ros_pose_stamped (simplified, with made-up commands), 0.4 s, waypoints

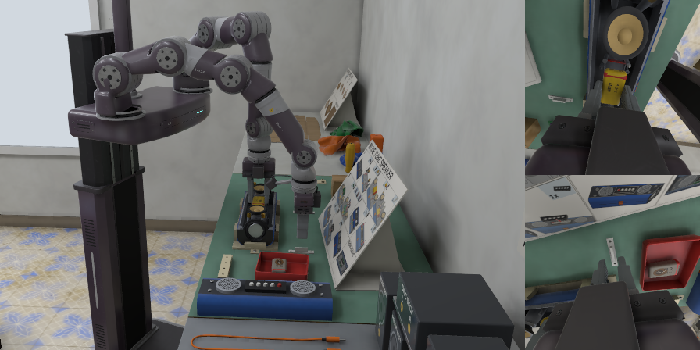R 540 -62 64, 0 0 -100, 35 -94 0, 22. L 362 47 93, 0 0 -100, -94 -35 0, 37. Base. Camera 966 -1342 697, -37 87 -33, 92 40 1
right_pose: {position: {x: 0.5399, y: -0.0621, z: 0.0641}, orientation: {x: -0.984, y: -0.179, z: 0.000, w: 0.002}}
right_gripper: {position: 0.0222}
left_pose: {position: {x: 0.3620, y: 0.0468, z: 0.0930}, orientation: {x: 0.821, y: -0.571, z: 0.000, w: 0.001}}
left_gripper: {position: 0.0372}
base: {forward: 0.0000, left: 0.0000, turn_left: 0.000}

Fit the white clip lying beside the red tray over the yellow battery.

right_pose: {position: {x: 0.5401, y: -0.0609, z: 0.0248}, orientation: {x: -0.984, y: -0.179, z: 0.000, w: 0.002}}
left_pose: {position: {x: 0.3615, y: 0.0478, z: 0.0523}, orientation: {x: 0.821, y: -0.571, z: 0.000, w: 0.000}}
left_gripper: {position: 0.0273}
base: {forward: 0.0001, left: 0.0001, turn_left: 0.000}
